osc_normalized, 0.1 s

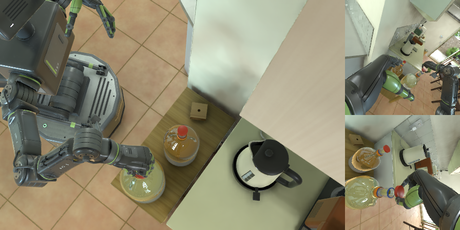R 534 -398 387, 17 -37 -91, 90 44 0, 21, tips 15 21 124, 14 70 125, 7 45 63, -11 43 56, -22 42 51. L 321 -73 542, 19 -88 -43, -96 -25 10, 96, tips 15 12 123, 21 -106 124, 4 -106 125, -13 -107 122, -28 -104 102. Base. Camera 653 -532 1399, -6 30 -95, 98 20 0

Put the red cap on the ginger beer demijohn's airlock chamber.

[0.000, 0.000, 0.000, 0.000, 0.000, 0.000, 0.88, 0.000, 0.000, 0.000, 0.000, 0.000, 0.000, 0.000, 0.000, 0.000, 0.000, 0.000, 0.000, 0.000, 0.000, 0.000, 0.000, 0.000, 0.000, 0.000, 0.000, 0.000, -1.00, 0.000, 0.000, 0.000, 0.000, 0.000, 0.000, 0.000, 0.000, 0.000, 0.000, 0.000, 0.000, 0.000, 0.000, 0.000, 0.000, 0.000, 0.000]
